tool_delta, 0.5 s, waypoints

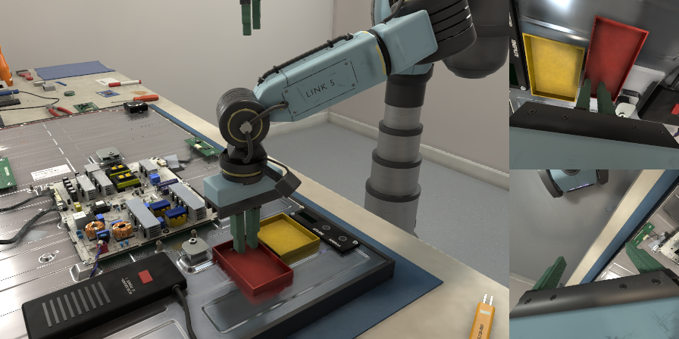R -10 141 1171, 0 100 0, -20 0 -98, 110. L -24 394 563, -1 100 1, -83 0 -56, 13. Camera 1245, -1 43 90, 100 3 0

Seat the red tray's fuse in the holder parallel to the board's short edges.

R500500500 L501496492500500501518
